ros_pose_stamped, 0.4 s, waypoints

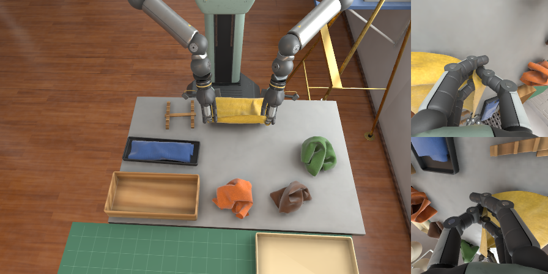R 680 -51 852, 39 14 -91, -92 0 -39, 0, tips 0 2 142, 23 -7 143, 0 14 150, -23 -8 143. L 678 187 849, 40 -13 -91, 92 -1 40, 0, tips 0 3 144, 23 6 143, 0 -11 150, -23 5 144. Base. Camera 1423 2 1870, -54 -6 -84, -5 100 -4
right_pose: {position: {x: 0.6804, y: -0.0508, z: 0.8516}, orientation: {x: -0.702, y: 0.681, z: -0.092, w: 0.188}}
right_gripper: {position: 0.0000}
right_thumb: {thumb_x: 0.0000, thumb_y: 0.0022, thumb_z: 0.1423}
right_index: {index_x: 0.0230, index_y: -0.0068, index_z: 0.1426}
right_middle: {middle_x: 0.0000, middle_y: 0.0143, middle_z: 0.1504}
right_ring: {ring_x: -0.0230, ring_y: -0.0079, ring_z: 0.1430}
left_pose: {position: {x: 0.6784, y: 0.1872, z: 0.8487}, orientation: {x: 0.703, y: 0.678, z: 0.100, w: 0.190}}
left_gripper: {position: 0.0000}
left_thumb: {thumb_x: 0.0000, thumb_y: 0.0026, thumb_z: 0.1443}
left_index: {index_x: 0.0230, index_y: 0.0057, index_z: 0.1429}
left_middle: {middle_x: 0.0000, middle_y: -0.0114, middle_z: 0.1499}
left_ring: {ring_x: -0.0230, ring_y: 0.0046, ring_z: 0.1444}
base: {forward: 0.0000, left: 0.0000, turn_left: 0.000}

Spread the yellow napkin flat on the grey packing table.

right_pose: {position: {x: 0.6923, y: -0.0511, z: 0.8490}, orientation: {x: -0.702, y: 0.680, z: -0.095, w: 0.189}}
right_thumb: {thumb_x: 0.0000, thumb_y: 0.0120, thumb_z: 0.1361}
right_index: {index_x: 0.0230, index_y: -0.0072, index_z: 0.1424}
right_middle: {middle_x: 0.0000, middle_y: -0.0048, middle_z: 0.1429}
right_ring: {ring_x: -0.0230, ring_y: -0.0085, ring_z: 0.1422}
left_pose: {position: {x: 0.6910, y: 0.1878, z: 0.8457}, orientation: {x: 0.702, y: 0.679, z: 0.103, w: 0.191}}
left_thumb: {thumb_x: 0.0000, thumb_y: -0.0119, thumb_z: 0.1364}
left_index: {index_x: 0.0230, index_y: 0.0050, index_z: 0.1426}
left_middle: {middle_x: 0.0000, middle_y: 0.0073, middle_z: 0.1422}
left_ring: {ring_x: -0.0230, ring_y: 0.0077, ring_z: 0.1430}
base: {forward: 0.0010, left: -0.0001, turn_left: 0.000}
